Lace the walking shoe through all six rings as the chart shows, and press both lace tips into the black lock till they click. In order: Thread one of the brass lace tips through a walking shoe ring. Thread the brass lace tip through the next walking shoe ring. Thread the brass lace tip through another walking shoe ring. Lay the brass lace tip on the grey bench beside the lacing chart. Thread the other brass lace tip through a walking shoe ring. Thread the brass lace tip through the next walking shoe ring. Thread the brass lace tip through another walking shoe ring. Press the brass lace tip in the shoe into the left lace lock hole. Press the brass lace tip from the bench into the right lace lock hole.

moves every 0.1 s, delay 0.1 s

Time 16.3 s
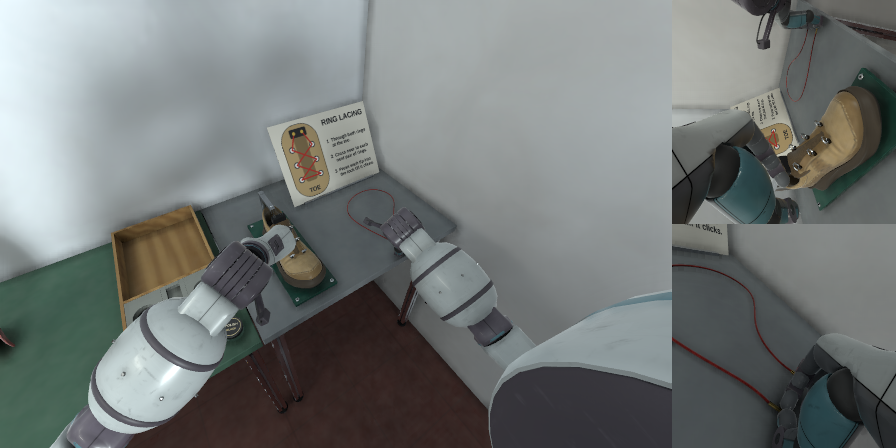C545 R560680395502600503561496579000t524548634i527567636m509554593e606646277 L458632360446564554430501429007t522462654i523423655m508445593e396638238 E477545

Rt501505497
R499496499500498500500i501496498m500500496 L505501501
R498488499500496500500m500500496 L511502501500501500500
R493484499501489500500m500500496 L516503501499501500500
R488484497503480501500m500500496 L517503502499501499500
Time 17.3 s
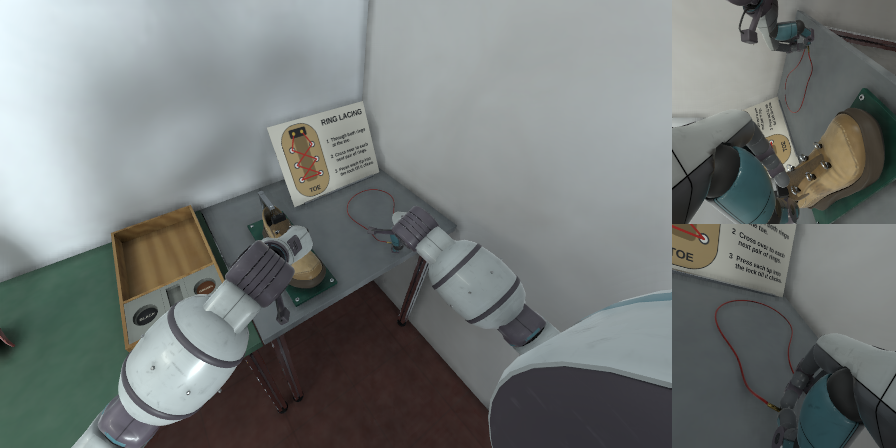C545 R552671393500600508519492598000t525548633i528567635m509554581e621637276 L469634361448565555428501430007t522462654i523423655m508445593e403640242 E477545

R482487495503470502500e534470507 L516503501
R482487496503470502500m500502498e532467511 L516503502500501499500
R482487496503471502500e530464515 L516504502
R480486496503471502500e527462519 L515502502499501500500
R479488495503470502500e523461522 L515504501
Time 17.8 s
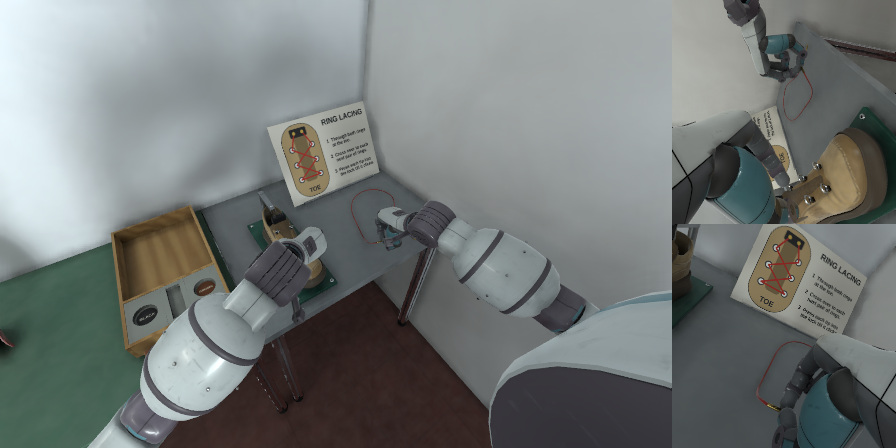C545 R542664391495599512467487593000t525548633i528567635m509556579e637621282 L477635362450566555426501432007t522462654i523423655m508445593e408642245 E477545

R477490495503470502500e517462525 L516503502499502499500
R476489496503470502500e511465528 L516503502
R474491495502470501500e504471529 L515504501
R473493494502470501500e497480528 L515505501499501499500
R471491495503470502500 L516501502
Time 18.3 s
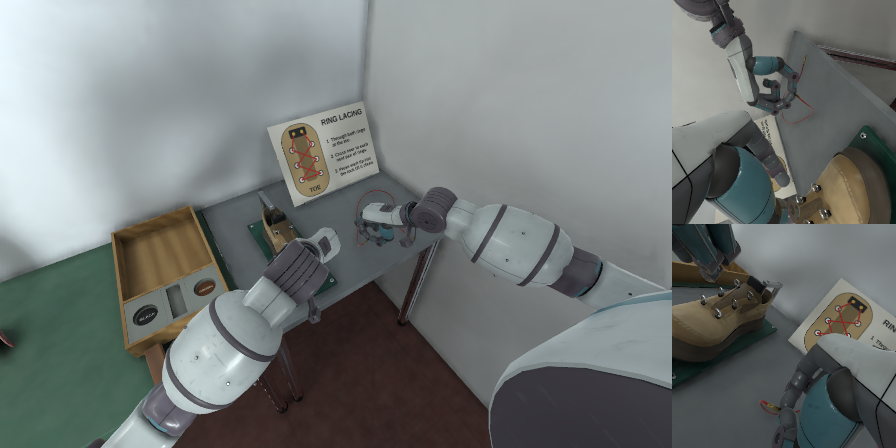C545 R529659388488599512424483563000t525548633i528567635m509556578e644604295 L485637363451568555425500434007t522462654i523423655m508445593e414643248 E477545

R471493495502471502500 L516503501499502499500
R471492495502471501500 L516503501
R471491494502470501500 L515503502
R470492494502470501500 L515504502499501500500
R470492495502470501500 L514503502499502500500
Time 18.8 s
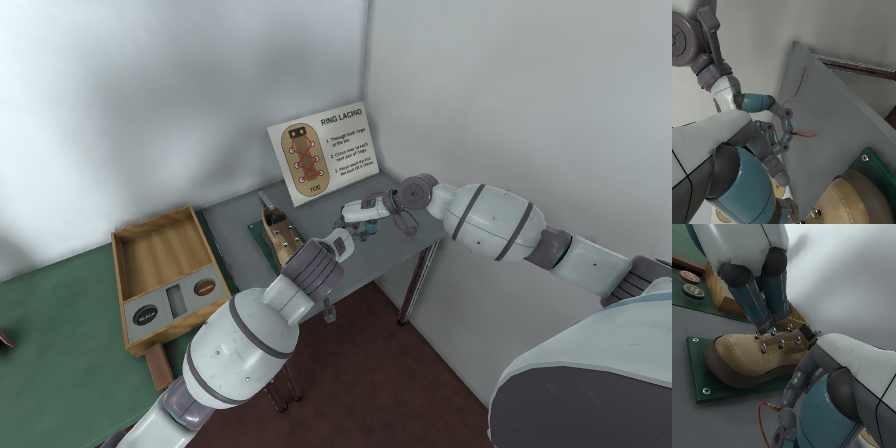C545 R514654385481598509403480515000t525548633i528567635m509556578e635604307 L494639364453569555424500435007t522462654i523423655m508445593e420644251 E477545

R470492496503470500500 L512502504
R470493497503471500500 L507504507500501499500
R469493499502471500500 L503504510
R470493500502472500500 L500503512
R479495501502481500500 L498502509
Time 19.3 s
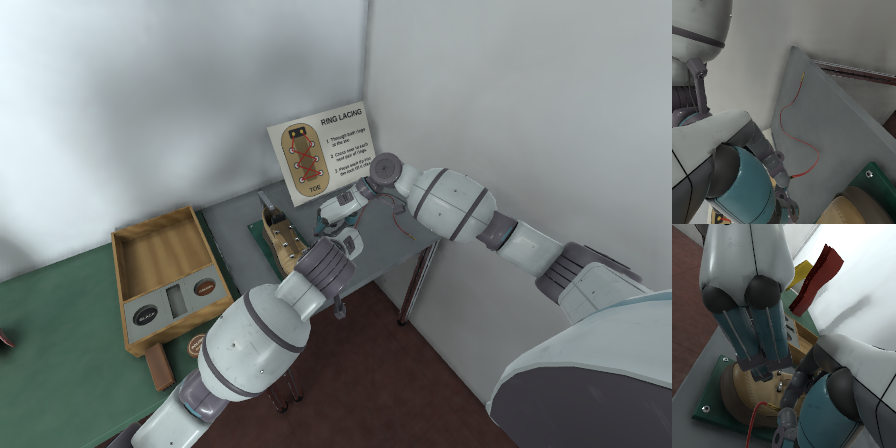C545 R499651383477597503409480463000t525548633i528567635m509556578e615610321 L499641367454569556423500436007t522462654i523423655m508445593e423644253 E477545

R491498501500492499500 L499501504
R499500500
R500499499
R500500499500500500500
hold
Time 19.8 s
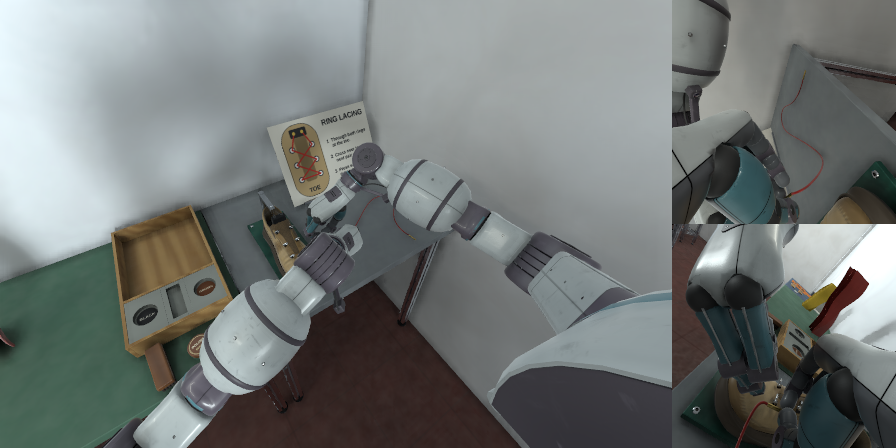C545 R493650383477597500417480448000t525548633i528567635m509556578e606610327 L499641369454569556423500437007t522462654i523423655m508445593e423644254 E477545

Rt501504498i501495497
L499500501
hold
L500500500
hold
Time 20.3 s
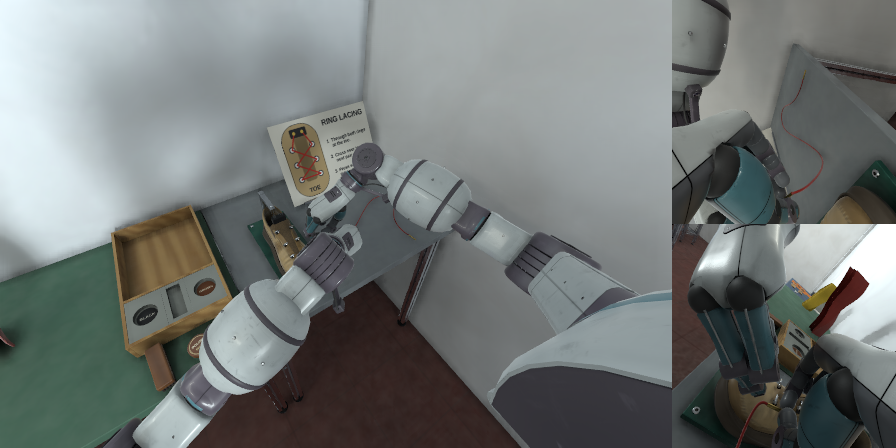C545 R493650383477597500417480448000t525548633i528567635m509556578e607610327 L498641369455569556423500437007t522462654i523423655m508445593e423643254 E477545

hold
L499505504504502503500
L498509508508504506500
R500500500 L498512510510505507500
L498511510510506506500
L497510509508505505500
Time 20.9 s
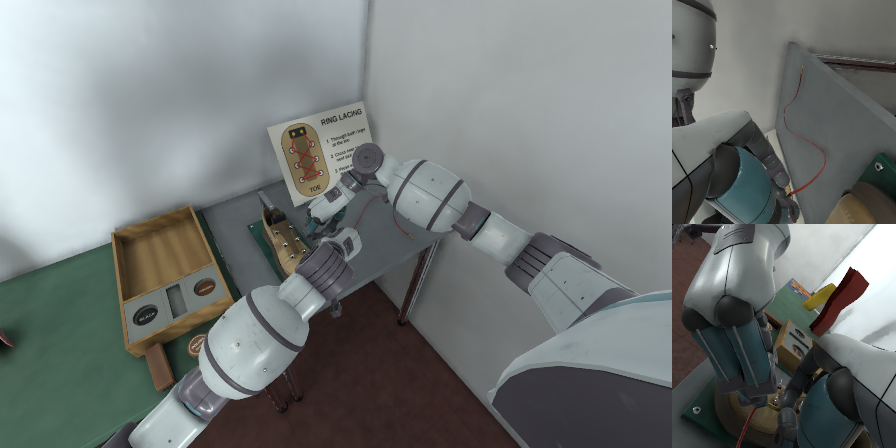C545 R493650383477597500417480448000t525548633i528567635m509556578e607610327 L498643372453561564420501440007t522462654i523423655m508445593e421644253 E477545

L496507508506503504500
L497505508504502502500
L498504507
L498502504
hold
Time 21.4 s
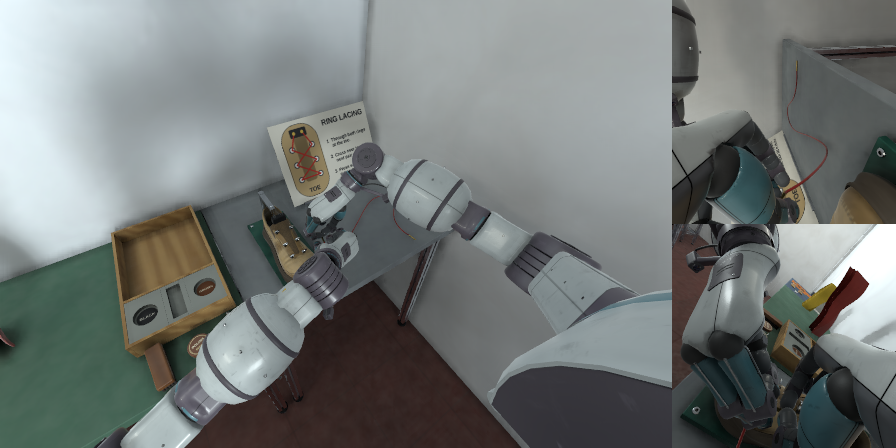C545 R493650383477597500417480448000t525548633i528567635m509556578e607610327 L496647377453552571417501444007t522462654i523423655m508445593e418643251 E477545

hold
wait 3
L501500500
hold
hold
hold
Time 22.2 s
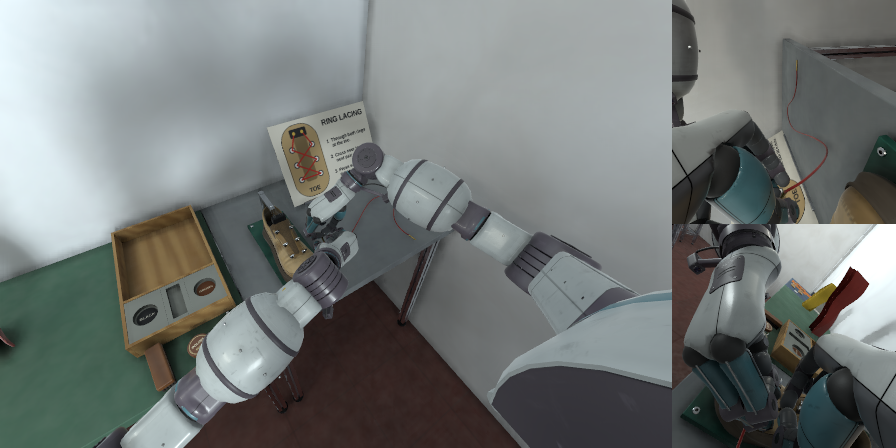C545 R493650383477597500417480448000t525548633i528567635m509556578e607610327 L496647377453552571417501444007t522462654i523423655m508445593e418643251 E477545

L501499500t500495500i500503500
Lt500493500i501505500
L501499500
Lt500494499i501505500
Lt500495499i500504500
Lt500497500i500505500
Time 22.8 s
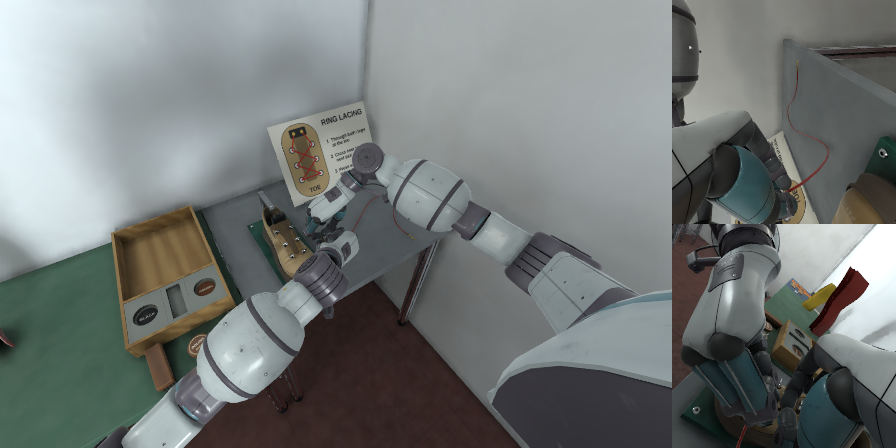C545 R493650383477597500417480448000t525548633i528566635m509556578e607610327 L497646377453552571417501444000t522454653i524428655m508445593e418643251 E477545

Lt500501500i501505500
Li501505500
Lt500495499i501504499m500500499
Lt501490498i501507498m500500497
Rt500504499 Lt501487496i501509496m500501496
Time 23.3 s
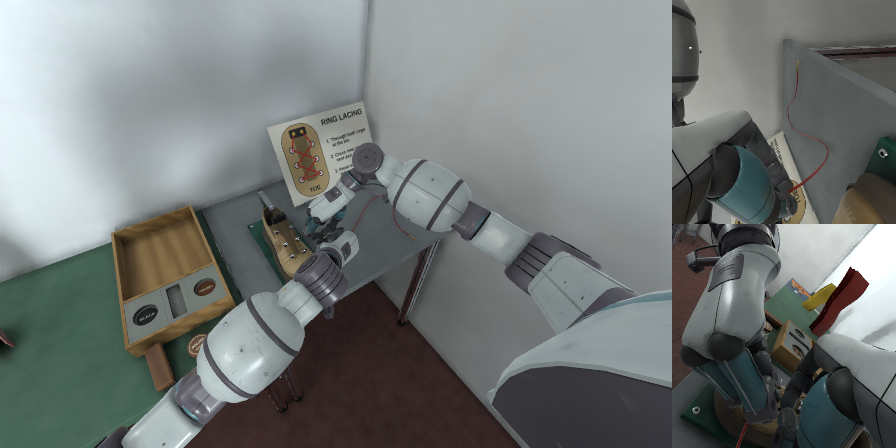C545 R493650383477597500417480448000t525548633i528566635m509556578e607610327 L497646377453552571417501444000t521454654i525433655m508445593e418643251 E477545

Li501510496m500500496
Rt500503499i500496497 Lt501489497m500500496
Rt500501500i500499499 L500500499m500500496
R499501500t500499500i501500500 Lm500500496
R498501500i500501500 L499501499
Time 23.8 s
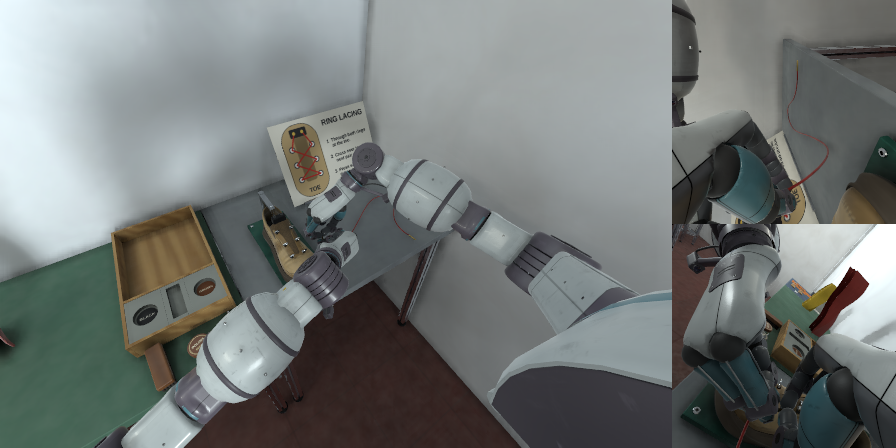C545 R493650383477597500417480448000t524548633i528567635m509556578e607610327 L497646377453552571417501444000t521452653i525432655m509446586e418643251 E477545

R498501500t500498500i500501500 L499501499m500500496
R497499500t500498500i499502500 L498501498
R496498500t500496500i500503500 L497501498m500500496
R494496501t500493500i499508500m500499504 L495502496499500499500
R491495501499500500500t500495500m500498509 L493503494496500498500m500499497
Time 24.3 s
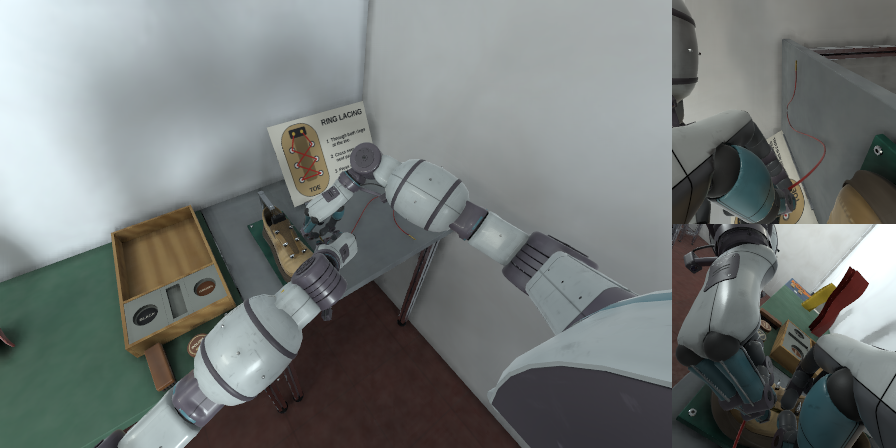C545 R492649383477597500417480448000t524545633i528570635m509556578e606611327 L496647376453552571417501444000t521451653i525432655m509445581e417643250 E477545

R485500500497502500500m500498509 L489505491489499496500
R479507497494504500500m500499509 L485505489482499493500e485488510
R476512496493504500500m500500506 L482506488477499491500
R477511496493504500500 L482506489476499491500
R483510497495503500500m500501502 L487507493482499494500
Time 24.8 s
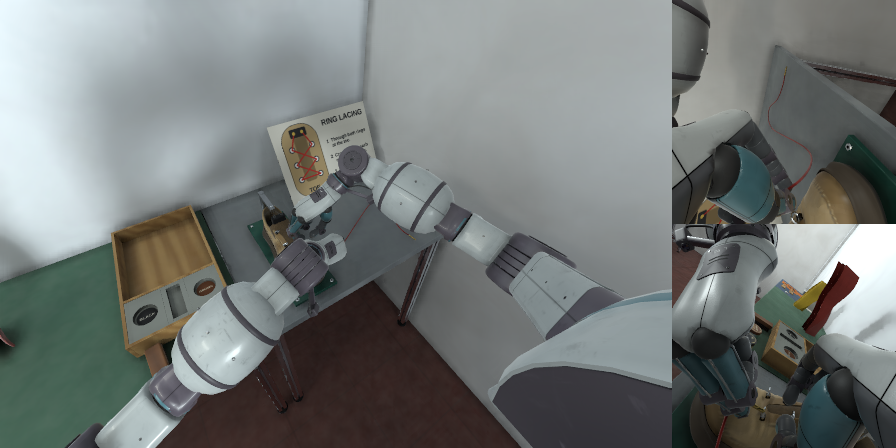C545 R482651381477597493415476454004t524540633i527576635m509554591e599613329 L489651370459574554417495444000t521451653i525432655m509445578e411640252 E477545

R492507498 L493506498490499496500
R498504499500501500500 L497504500
hold
hold
hold
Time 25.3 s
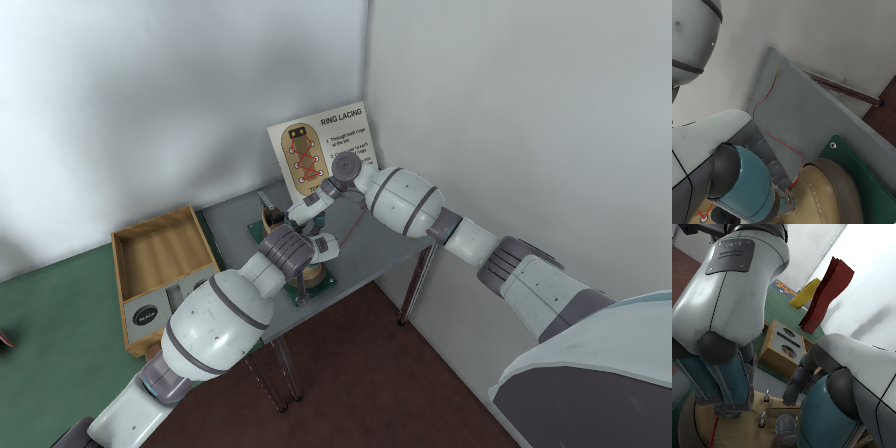C545 R479654380477597490413475457004t524540633i527576635m509555593e595615329 L486653369463582544417492444000t521451653i525432655m509445578e409637254 E477545

L500500500
hold
R501500500 L500501501503500502500
R502502500500500502500 L499504503507501505500
R502504499501499503500 L499506504510501507500
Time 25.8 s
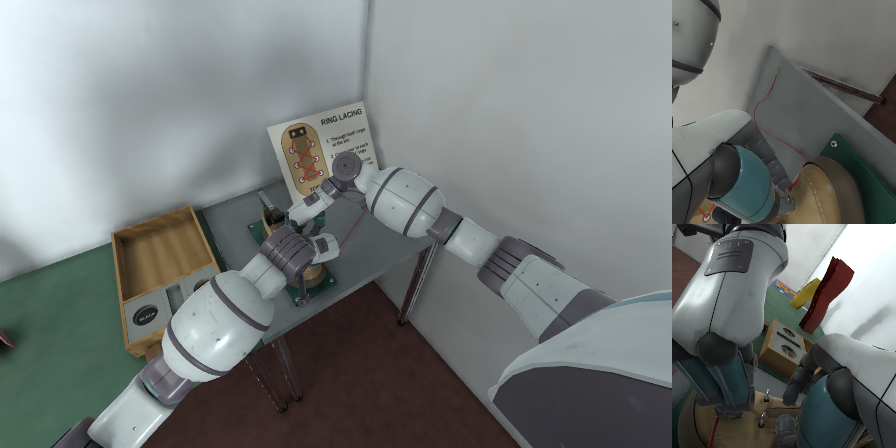C545 R479654381477597490414475457004t524540633i527576635m509555593e595615329 L486653369461580546417492444000t521451653i525432655m509445578e409638254 E477545

R502504499501499503500 L498504505512500507500
R502503499501500502500 L498503505512500507500
R502504499501500502500 L497503504511500507500
R502504498501500503500 L497503504511500506500
R502504499501500503500 L498503504511501506500
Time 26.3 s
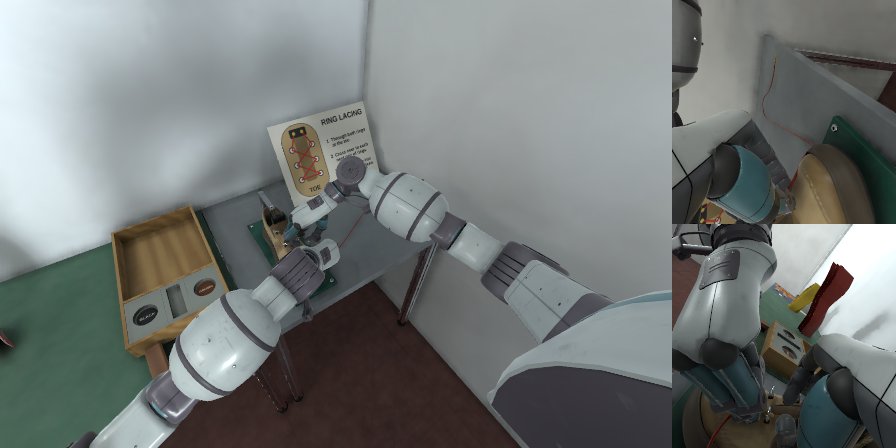C545 R480656380472596492415471455004t524540633i527576635m509555593e597617326 L485655372452564560418493443000t521452653i525432655m509445578e409640249 E477545

R502504499501500502500 L498502504509501505500
R500504499 L499501502505500503500
R499505498
R499506498
R499505499
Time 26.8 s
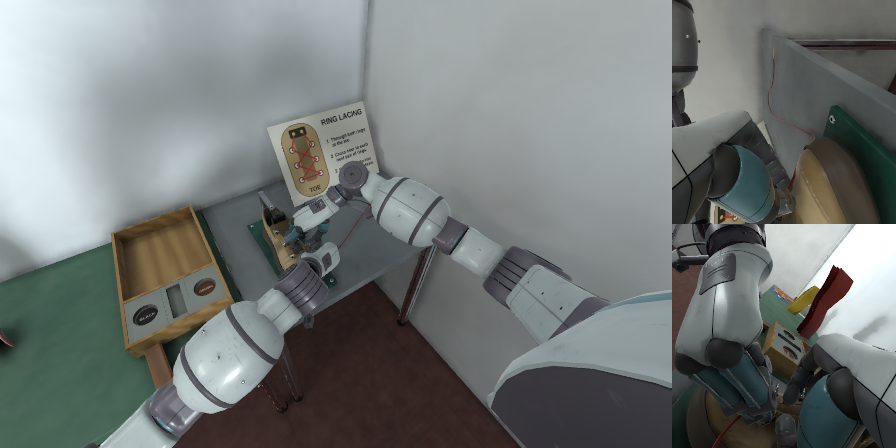C545 R480658379470595493416470455004t524540633i527576635m509555593e598619325 L484655374449555566419494442000t521452653i525432655m509445578e410642246 E477545

hold
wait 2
Rt500503500i500497500
Rt500505500i500495500
hold
Rt500503500i501495500
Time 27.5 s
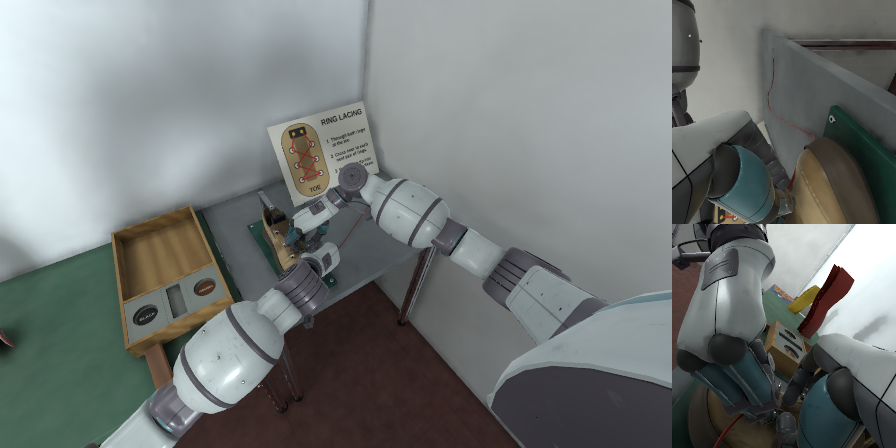C545 R480659379470595493416470455000t524544633i527572635m509555593e597619324 L484655374449555566419494442000t521452653i525432655m509445578e410642246 E477545

Rt500503500i501495500
Ri501495500
Rt500503500i500496500
Rt500504500
Rt500500499i500499499
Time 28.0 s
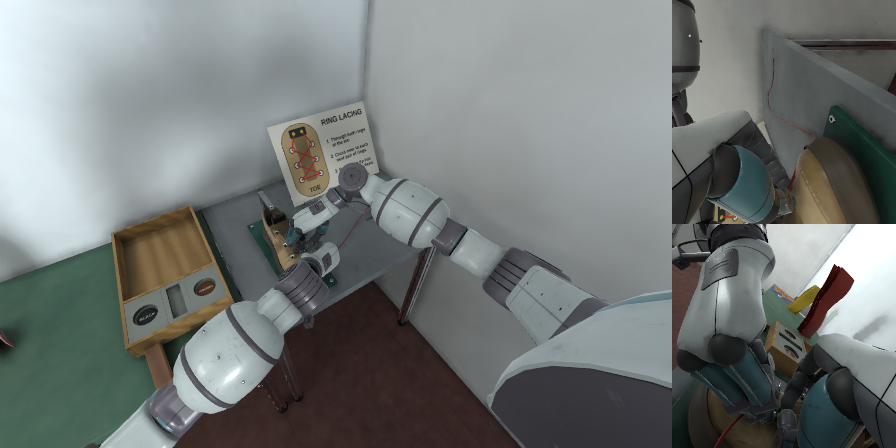C545 R480659379470595493416470455000t524547633i528566636m509555593e597619324 L484655374449555566419494442000t521452653i525432655m509445578e410642246 E477545

Rt501502499i501497498m500500498
R500501500t501502498m500500496
Rt501503499i501496498
Rt500504499i500495498m500500496
R500500500t500504498m500500496 Lt501492497i501509497m500500501
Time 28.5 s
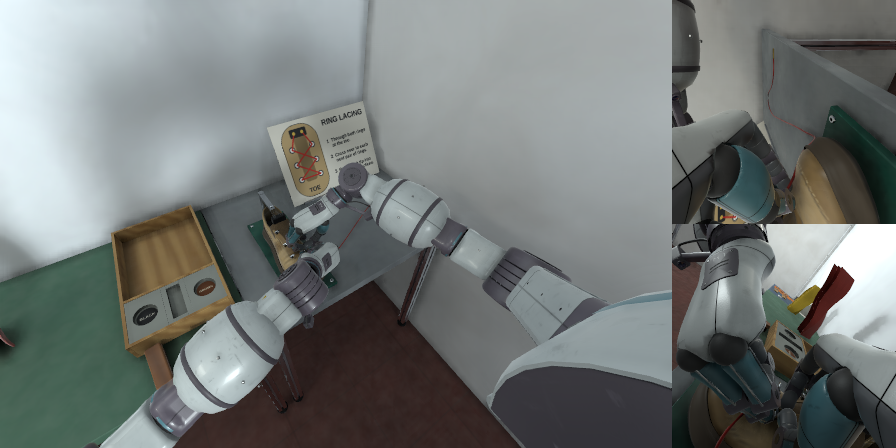C545 R480659379470595493416470455000t524548633i528566635m509555589e597619324 L484655374449555566419494442000t521452653i525432655m509445578e410642246 E477545

Rt501505498i501494497m500500496 Lt501499499i501501499m500499504
Rt501506497m500500496 Lt500507500i499493500m500501510
L500500500t500509500i499491500m500501512
R500500501t501507497i502493496m500500497 Lt500510500i498491500m500501510
Lt500505500i499495500m500501504
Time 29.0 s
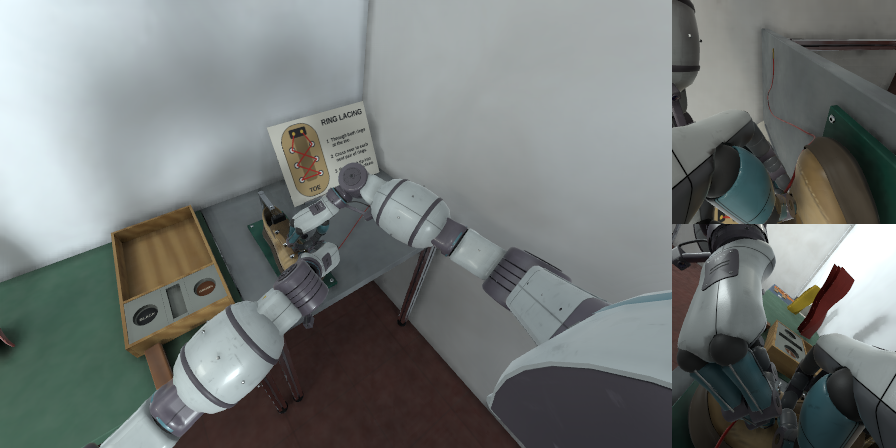C545 R480659379470595493416470455000t524548633i528566636m509555583e597619324 L484655374449555566419494442002t521458653i524425655m509446590e410642246 E477545

Rt501508496i501492495m500501497 Li500499500m500500502
hold
L501500499
R500500501 L502499498
R499498502504500502500 L503498496
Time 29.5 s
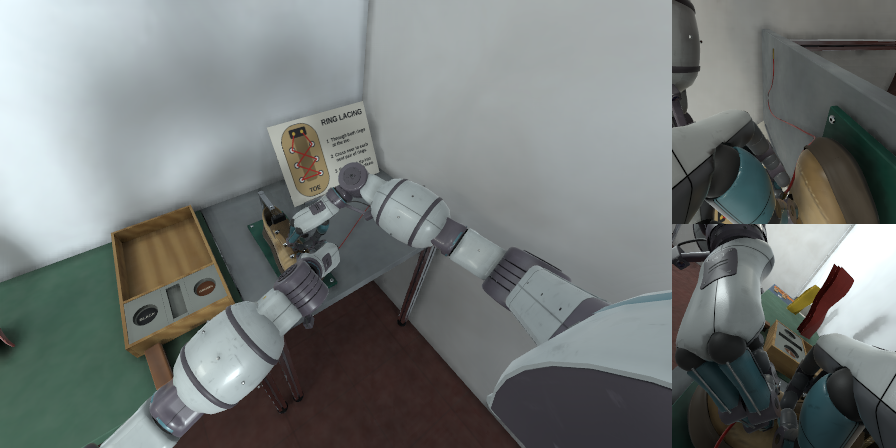C545 R480659379470595493416470455000t524548633i528566636m509556580e597619324 L484655373449555566419494442007t521462653i524423655m509446593e410642246 E477545

R497495503511500504500 L503498495
R497493502516500504500 L504498494
R497491502517500504500e516498493 L504497494
R497490502513500503500 L503494495501497500500
R497490501506499500500 L501491497503493501500
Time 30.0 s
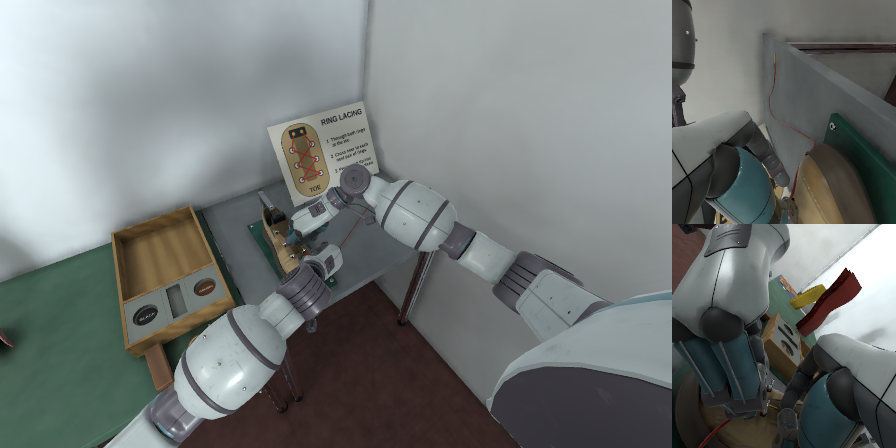C545 R478656382464592513418475449000t524548633i528566636m509556580e602619322 L486654371449555566419495442007t521462653i524423655m509446593e411643245 E477545

R497490500499497496500 L501488498505490501500
R497489500494495493500 L500486499506488501500
R496489501490494490500 L500484499507487501500
R496489502487493489500 L499483499507486501500
R497491502489494491500 L500487499505489501500
